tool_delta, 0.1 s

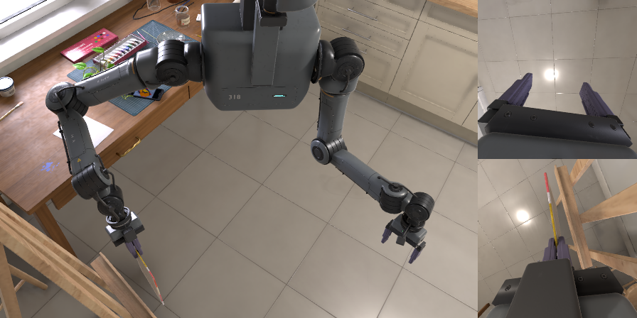R -272 1184 584, 24 93 -28, -79 2 -61, 7. L 571 1252 643, -1 99 -16, -66 11 74, 94. Base. Camera 1344, 3 78 63, 100 -3 0

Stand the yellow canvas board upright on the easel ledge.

R506504498506494487493 L500500500 B500500500
